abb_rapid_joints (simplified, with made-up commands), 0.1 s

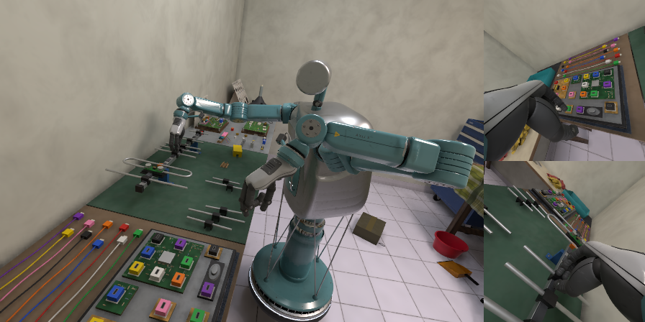R joints 90 16 -55 48 89 -77 -51, 669 -95 896, 3 2 -100, 24 97 3, 8, tips 15 34 124, 23 56 124, 6 57 124. L joints 61 120 -34 131 86 -68 58, 383 472 1017, 0 0 -100, -86 -50 0, 21, tips 15 -22 124, 15 -72 125, 7 -43 74. Torso joints 193. Base. Camera 490 955 1376, -11 -89 -44, -99 5 14
T_ROB_R: MoveAbsJ [90.2,15.7,-55.5,48.5,88.5,-77.4,-51.3], v10, fine, tool0;
T_ROB_R: g_MoveTo 7.9;
T_ROB_R: Set_thumb [15.2,33.7,124.4];
T_ROB_R: Set_index [22.8,55.9,123.5];
T_ROB_R: Set_middle [6.2,57.3,123.9];
T_ROB_L: MoveAbsJ [61.1,120.1,-33.6,131.4,85.9,-67.7,57.8], v10, fine, tool0;
T_ROB_L: g_MoveTo 20.7;
T_ROB_L: Set_thumb [15.3,-21.8,124.2];
T_ROB_L: Set_index [14.9,-72.1,125.4];
T_ROB_L: Set_middle [6.7,-43.1,74.1];
Set_torso [192.7];
Set_base [0.0,0.0,0.0];

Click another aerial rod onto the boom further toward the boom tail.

T_ROB_R: MoveAbsJ [90.2,15.3,-55.9,47.2,87.9,-77.9,-51.7], v150, fine, tool0;
T_ROB_R: g_MoveTo 14.3;
T_ROB_R: Set_thumb [15.3,33.0,124.7];
T_ROB_R: Set_index [23.8,62.9,126.5];
T_ROB_R: Set_middle [6.4,61.5,125.2];
T_ROB_L: MoveAbsJ [60.7,119.8,-32.9,131.2,86.0,-68.1,57.8], v30, fine, tool0;
T_ROB_L: g_MoveTo 20.6;
T_ROB_L: Set_thumb [15.5,-22.0,124.2];
T_ROB_L: Set_index [15.0,-72.2,125.7];
T_ROB_L: Set_middle [6.6,-43.2,73.6];
Set_torso [191.5];
